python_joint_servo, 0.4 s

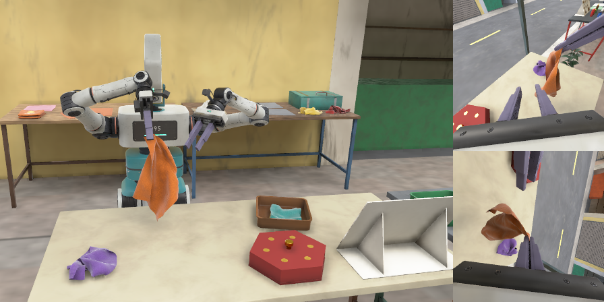R joints 123 21 -80 93 -100 94 -17, 543 -44 1193, 71 5 -71, 71 -3 70, 2. L joints 114 51 -81 101 103 -64 11, 546 115 1158, 54 -55 -64, -71 -70 0, 37. Torso joints 286. Base. Camera 2008 -117 1606, -93 23 -30, 23 97 4
right.servo_j([2.139, 0.363, -1.393, 1.628, -1.752, 1.634, -0.298])
right.gripper.move(0.002)
left.servo_j([1.990, 0.896, -1.413, 1.771, 1.798, -1.120, 0.185])
left.gripper.move(0.037)
torso.move(0.286)
base.move(0.000, 0.000, 0.000)

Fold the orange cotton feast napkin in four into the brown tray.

right.servo_j([2.140, 0.362, -1.392, 1.626, -1.751, 1.634, -0.300])
right.gripper.move(0.000)
left.servo_j([2.055, 0.945, -1.407, 1.779, 1.864, -1.173, 0.164])
left.gripper.move(0.040)
